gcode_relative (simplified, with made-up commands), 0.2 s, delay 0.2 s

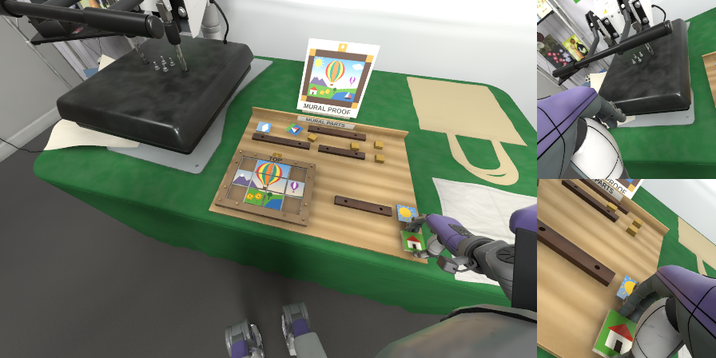R 182 -422 24, 0 1 -100, 87 -50 0, 48, tips 15 14 125, 24 75 126, 6 77 125, -10 40 60. L 357 239 408, 0 0 -100, -100 0 0, 96, tips 15 12 123, 21 -106 124, 4 -106 125, -13 -107 122. Base. Head -16 57. Camera 158 -20 520, 52 -15 -84, -28 -96 0

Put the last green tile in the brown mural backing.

T1 G91 G1 X6.5 Y-2.7 Z9.9 A0.0 B0.0 C0.0 S32.4
